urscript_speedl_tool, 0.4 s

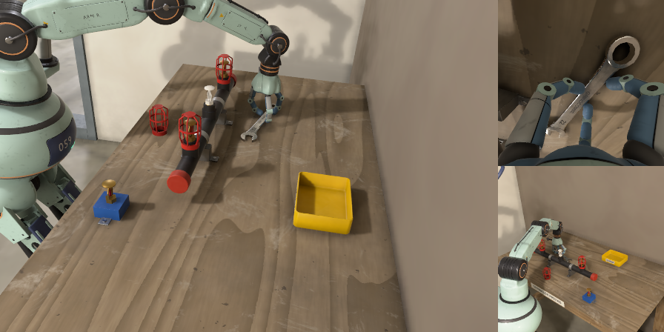R 84 661 1313, -7 100 4, 93 8 -35, 46, tips 0 -2 136, 30 34 137, -31 33 137. Base. Camera 1471, 4 55 83, 100 -7 0

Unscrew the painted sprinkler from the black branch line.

speedl(in_tool([-0.014, -0.017, -0.113, -0.03, 0.00, 0.36]), a=5)
rq_move(149)
set_thumb([0.000, -0.065, -0.008])
set_index([0.004, -0.036, 0.005])
set_middle([-0.003, -0.034, 0.003])
set_base([0.000, 0.000, 0.000])
